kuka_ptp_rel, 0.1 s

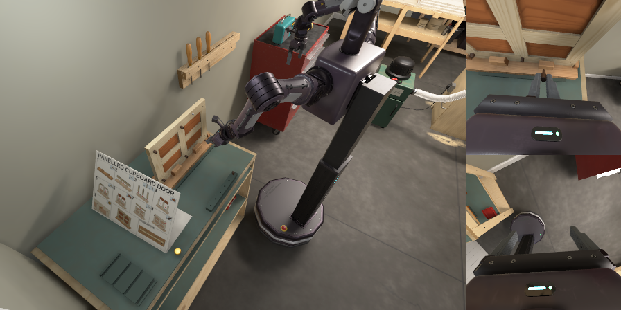R joints -32 132 34 117 -67 28 147, 430 -276 330, 0 0 -100, 0 -100 0, 110. L joints 3 116 -64 129 16 -28 -73, 377 462 180, 67 18 -72, 26 -97 0, 11. Torso joints 855. Base. Camera -257 997 1050, 43 -48 -76, -71 -70 5

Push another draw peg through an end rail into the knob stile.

L: PTP_REL {A1 -0.20, A2 -2.03, A3 -1.27, A4 0.83, A5 7.40, A6 -2.13, A7 -5.56}
L: GRIP(0.1)
